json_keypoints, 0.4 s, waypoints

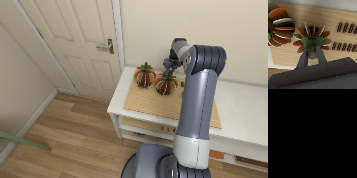R 652 53 1012, 1 0 -100, 39 -92 0, 28. Base. Camera 15 171 1588, 60 14 -79, 22 -97 0
{"arm": {"points": [650.9, 53.3, 1132.4, 642.3, 75.2, 1012.3, 660.9, 31.1, 1012.5]}, "base": [0.0, 0.0, 0.000]}

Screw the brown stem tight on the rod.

{"arm": {"points": [651.2, 52.4, 1132.8, 629.4, 67.4, 1012.7, 674.1, 37.7, 1012.9]}}
